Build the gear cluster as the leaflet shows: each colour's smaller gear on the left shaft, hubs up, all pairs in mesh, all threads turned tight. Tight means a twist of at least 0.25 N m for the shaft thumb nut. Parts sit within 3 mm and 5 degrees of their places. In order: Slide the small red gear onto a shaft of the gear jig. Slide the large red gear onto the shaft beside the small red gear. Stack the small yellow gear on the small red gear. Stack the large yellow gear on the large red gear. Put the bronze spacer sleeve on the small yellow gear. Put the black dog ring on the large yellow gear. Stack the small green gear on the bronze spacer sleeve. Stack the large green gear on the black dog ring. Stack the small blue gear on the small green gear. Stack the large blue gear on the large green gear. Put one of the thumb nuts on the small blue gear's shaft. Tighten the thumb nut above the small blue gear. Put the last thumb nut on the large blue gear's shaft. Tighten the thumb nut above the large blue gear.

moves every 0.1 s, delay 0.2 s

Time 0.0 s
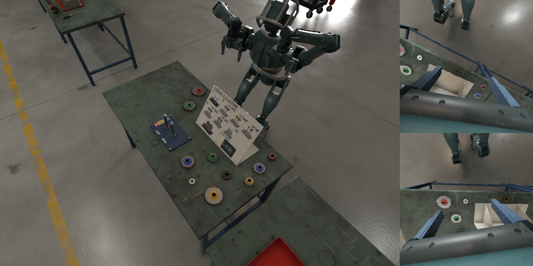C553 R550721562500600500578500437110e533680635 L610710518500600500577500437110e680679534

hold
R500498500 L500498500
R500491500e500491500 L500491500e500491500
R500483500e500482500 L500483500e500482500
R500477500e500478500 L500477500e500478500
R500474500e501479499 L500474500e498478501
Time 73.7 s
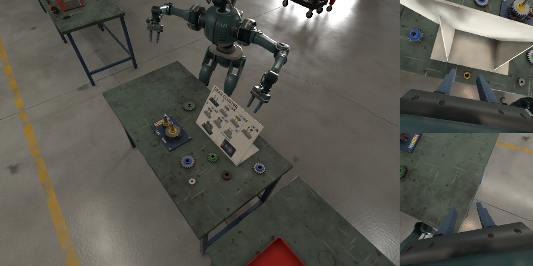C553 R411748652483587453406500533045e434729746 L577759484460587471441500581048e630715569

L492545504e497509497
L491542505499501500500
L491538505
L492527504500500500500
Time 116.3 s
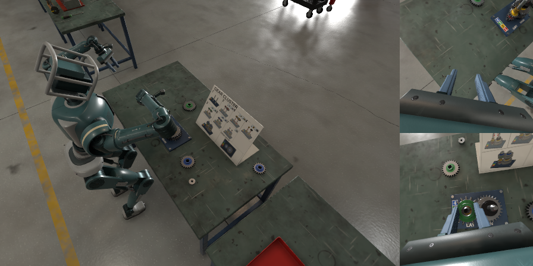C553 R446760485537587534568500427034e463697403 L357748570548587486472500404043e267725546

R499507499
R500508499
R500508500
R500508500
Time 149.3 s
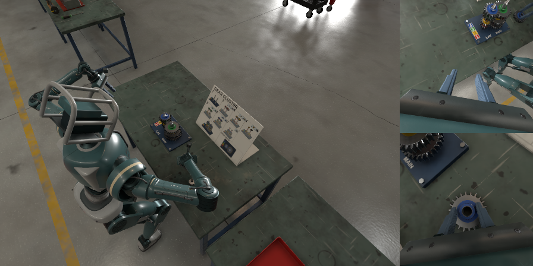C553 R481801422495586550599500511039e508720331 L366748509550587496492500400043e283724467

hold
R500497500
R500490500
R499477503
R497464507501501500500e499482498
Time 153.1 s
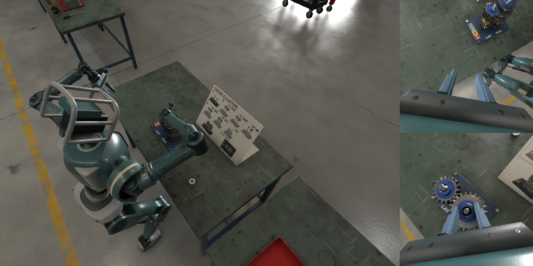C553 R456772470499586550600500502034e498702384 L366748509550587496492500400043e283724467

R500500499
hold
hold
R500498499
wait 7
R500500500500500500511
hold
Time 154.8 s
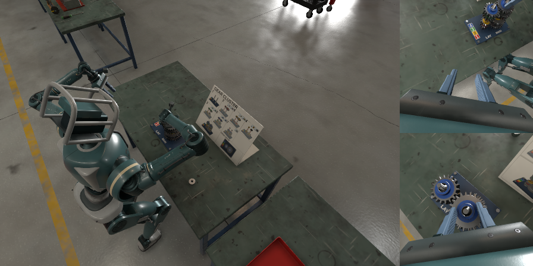C553 R456773470499586550600500502045e498703384 L366748509550587496492500400043e283724467

R502496485499502500500
R506493472496505500500
R511491461494509500500
R517495456492511501500e509488470
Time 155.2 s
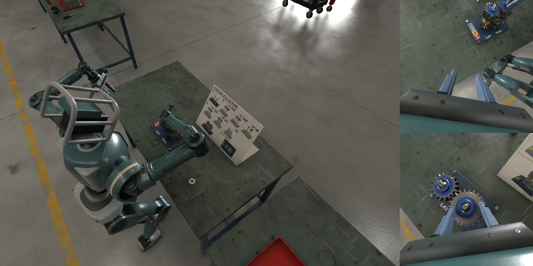C553 R456772467499587550600500501053e500702382 L366748509550587496492500400043e283724467

R522501454491512501500
R525507455491513501500
R527513456491513502500
R526517458491512502500e508505468
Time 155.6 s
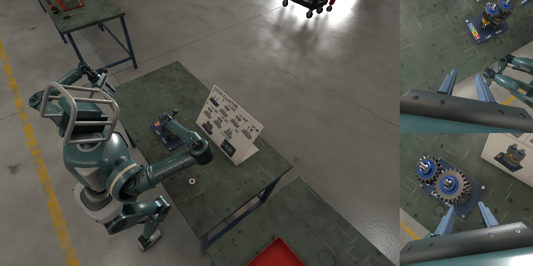C553 R463770448506592539599500485053e504698369 L366748509550587496492500400043e283724467

R524520459491512502500e506506470
R522522459492512503500e505510469
R520523457492512503500e504512468
R517523456492512504500e502513469
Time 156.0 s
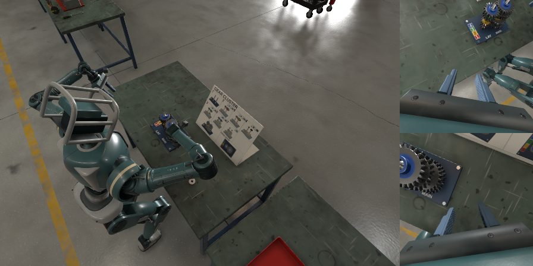C553 R475777429509596526594500467053e507700354 L366748509550587496492500400043e283725467

R515523456492512504500
R513521456492512504500e499520464
R511520454492512504500e497522459
R511516455493512504500e493522456
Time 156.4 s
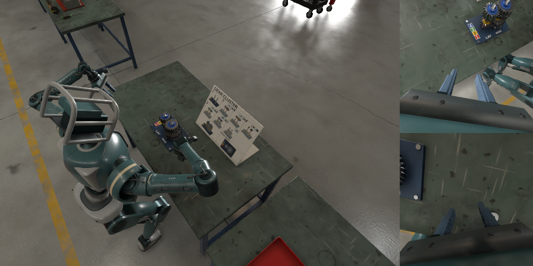C553 R483787410507599513586501450053e508706339 L366748509550587496492500400043e283724467

R511512459494511504500e490517460
R509507470496507503500e490510469
R506503483e493504481
R502501493499501500500e497503492
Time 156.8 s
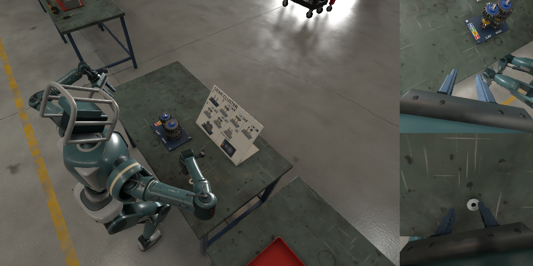C553 R488794390501600502576500435053e505716320 L366748509550587496492500400043e283724466

hold
hold
hold
R500508503500497500500
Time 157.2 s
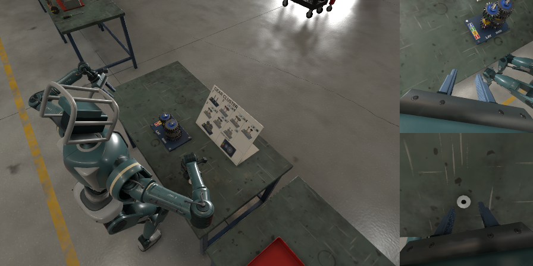C553 R489795386500600500574500433053e503717315 L366748509550587496492500400043e283724467

R500517505500494500500
R500521504500494500500
R500520503500494500500
R499514501
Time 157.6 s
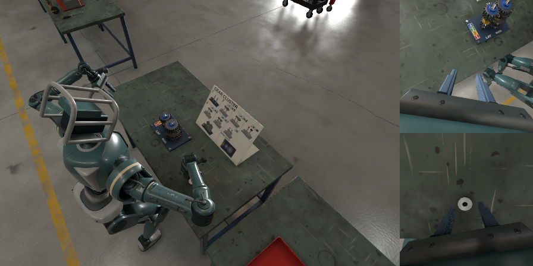C553 R489799387500600500577500436053e504718318 L366748509550587496492500400043e283724467

R500508500e501506501
Re501505499
hold
R500500500
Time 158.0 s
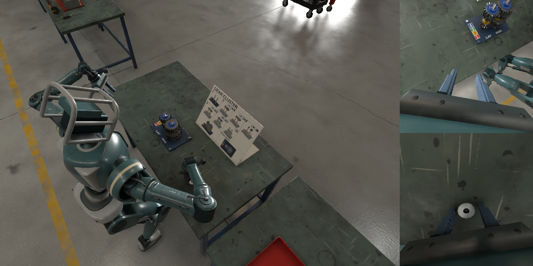C553 R489805388500600500580500440053e505720321 L366748509550587496492500400043e283725467

hold
R500500500500500500460
R500500500500500500460
R500500500500500500460
R500500500500500500460
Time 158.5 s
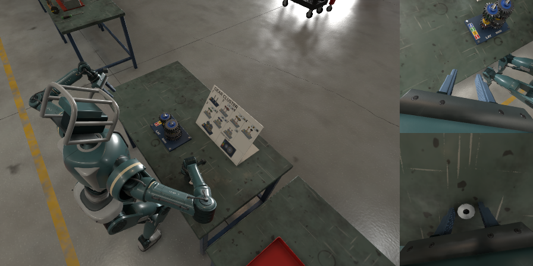C553 R489806388500600500580500440050e505720321 L366748509550587496492500400043e283725467

hold
hold
R500499500
R500493501500499500500
R499484502500495500500
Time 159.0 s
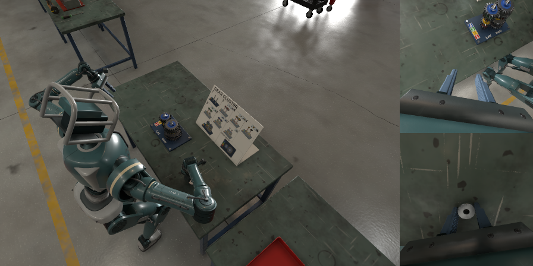C553 R489806388500600500580500440036e505720321 L366748509550587496492500400043e283725467

R497475506500483500500
R495468511500471500500
R492466517500465500500
R490467522500463500500
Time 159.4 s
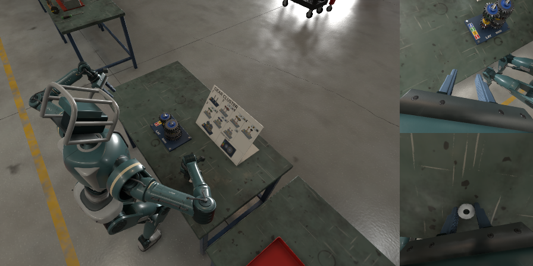C553 R488799389500600500587500451036e505719320 L366748509550587496492500400043e283725467

R488470526499461500500
R487473529499461500500e507482532
R486476531500462501500e505483534
R485478532500462501500e503485536
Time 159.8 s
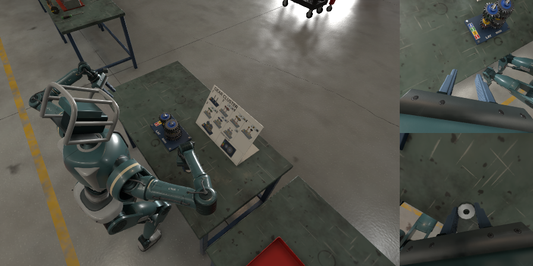C553 R484785398500600500600500505036e507713328 L366748509550587496492500400043e283725467

R485480533500461500500e501487538
R485482534500461500500e498489540
R484483535500462500500e496490540
R484484536501462500500e494492539
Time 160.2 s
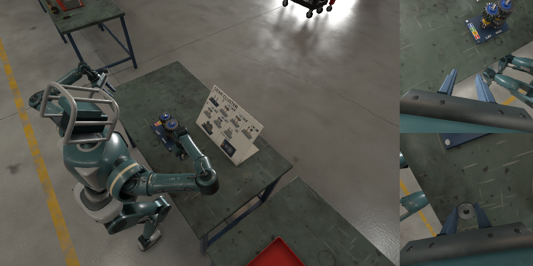C553 R478775412500600500580500560036e509706345 L366748509550587496492500400043e283724467

R484485536501461500500e492493538
R484487535500462500500
R484488536500462500500
R483489536500461500500
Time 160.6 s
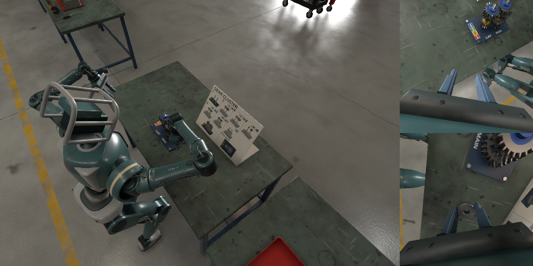C553 R470768428500600500532500595036e506702363 L366748509550587496492500400043e283725467

R483490536500461500500
R483491537500462500500
R483493537500462500500
R483494537500461500500
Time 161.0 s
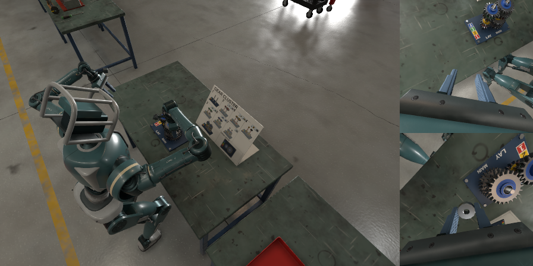C553 R463763444500600500473500596036e501702379 L366748509550587496492500400043e283725467

R483495537500461500500e477501532
R483497537500461500500e474502532
R483499538501462500500e472505532
R483502538501462500500
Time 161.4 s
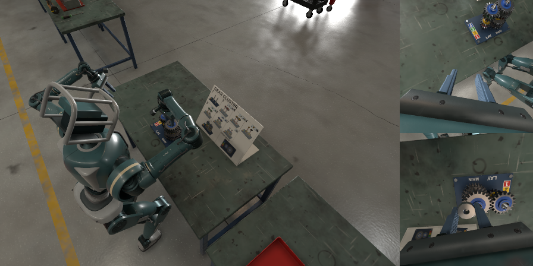C553 R455760461500600499424500565036e491703395 L366748509550587496492500400043e283724467

R484505535500463500500
R486507532500466500500
R489507525501478500500
R493507516501490500500
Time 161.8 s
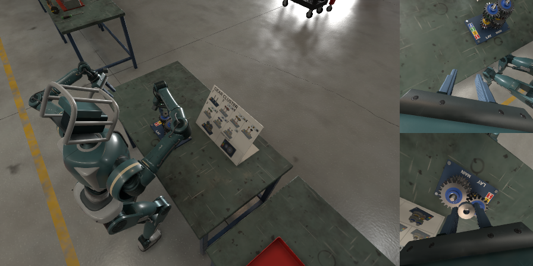C553 R447761477500600499401500513036e478707409 L366748509550587496492500400043e283724467

R497504507
hold
R501499500
hold
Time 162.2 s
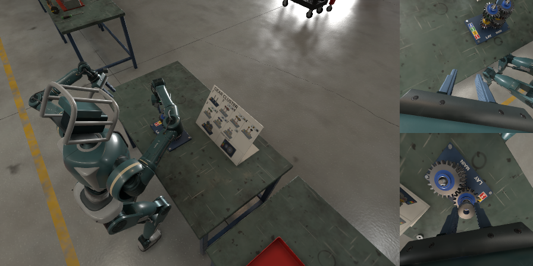C553 R444763485499600500400499491036e470710414 L366748509550587496492500400043e283724467

R500500500
R500502500500498500500
R500504500500497500500
R500505501500497500500
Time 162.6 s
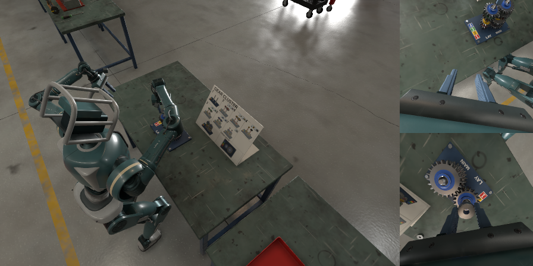C553 R444763485500600500400500491036e470709414 L366748509550587496492500400043e283724467

R500506501500497501500
R500506500500497501500
R501505500
R500505500
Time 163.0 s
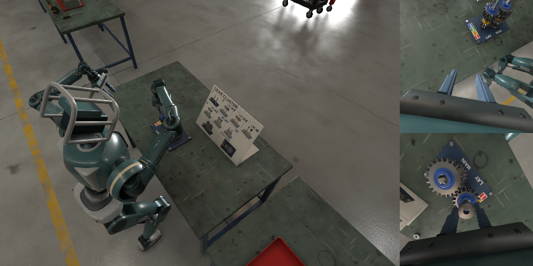C553 R444766486499600500401499486036e470711414 L366748509550587496492500400043e283724467

R500505500
R500506500
R500505500
R500503500
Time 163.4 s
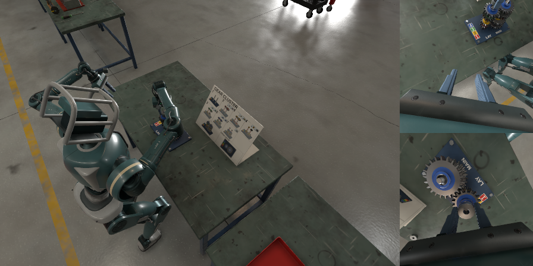C553 R444768485499600500401499485036e470712414 L366748509550587496492500400043e283724467

hold
hold
R501501501500525499500
R501501501500550498500
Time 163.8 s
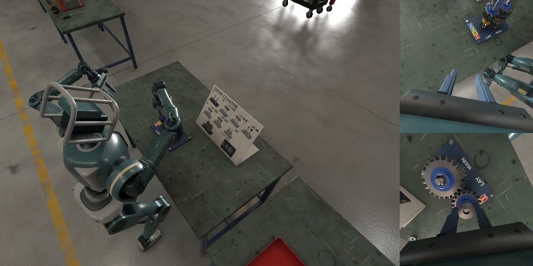C553 R444769485499600500401499485036e471713414 L366748509550587496492500400043e283724467

R501501501500557498500
R501501500500558499500
R501501500500559499500
R501501500500558499500
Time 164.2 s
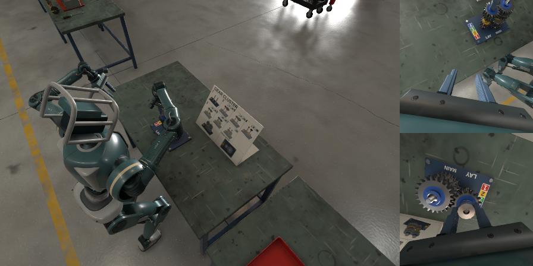C553 R444769485499600500415499552036e470712414 L366748508550587496492500400043e283724467

R501501501500558499500
R501501501500558499500
R501501501500558499500e496493502
R501501500500558499500
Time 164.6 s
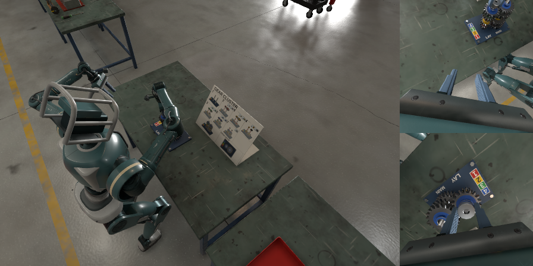C553 R444769485499600501487499599036e470711414 L366748508550587496492500400043e283724467

R501501500500558499500
R501501500500558499500
R501501501500559500500
R501501501500559500500
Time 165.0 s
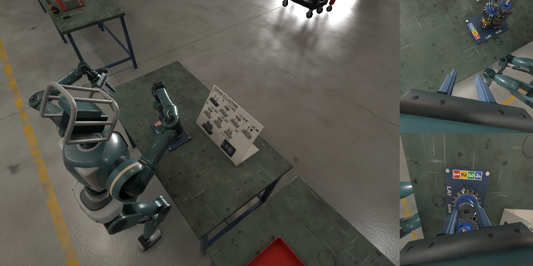C553 R444770485500600500569500573036e470709414 L366748509550587496492500400043e283724467

R501501501500558499500
R501500500500558499500
R501500500500558500500
R501500501500558500500
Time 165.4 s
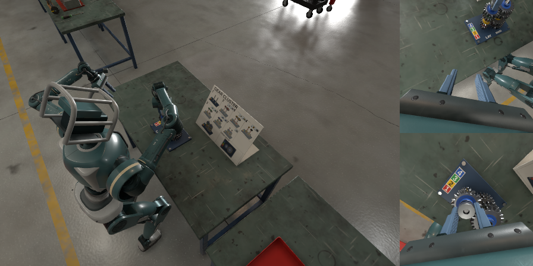C553 R444770485500600500600500492036e469707415 L366748509550587496492500400043e283724467

R501500501500558499500e495493501
R501500501500558499500
R500500501501558499500
R501500501501558499500
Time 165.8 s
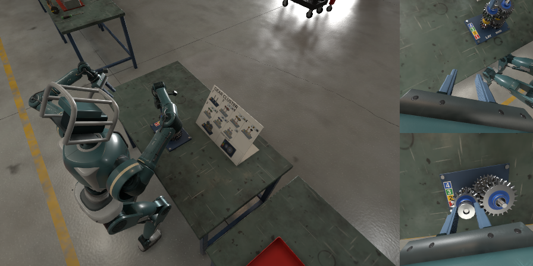C553 R444770485500600500556500417036e468705415 L366748508550587496492500400043e283724467

R501500501500557499500
R500500501500558499500
R500500501501559499500
R500500501501553499500
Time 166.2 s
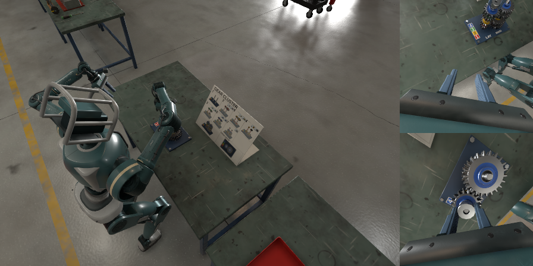C553 R444770485500600500472500404036e467703415 L366748509550587496492500400043e283725467

R500500501501533499500
hold
hold
hold
